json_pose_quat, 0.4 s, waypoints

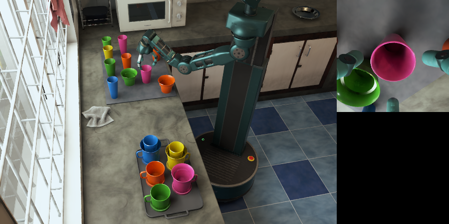R 113 -569 153, 0 0 -100, 54 84 0, 86, tips 0 -51 152, 44 25 152, -45 26 152. Base. Camera 1561 351 1375, -64 -33 -69, -47 88 1
{"arm": {"position": [0.113, -0.569, 0.153], "rotation": [0.001, -0.283, -0.959, 0.000], "gripper": 0.086, "thumb": [0.000, -0.051, 0.152], "index": [0.044, 0.025, 0.152], "middle": [-0.045, 0.026, 0.152]}, "base": [0.000, 0.000, 0.000]}

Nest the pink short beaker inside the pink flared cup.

{"arm": {"position": [0.111, -0.568, 0.129], "rotation": [0.001, -0.287, -0.958, 0.000], "middle": [-0.045, 0.025, 0.152]}, "base": [0.000, 0.000, -0.001]}
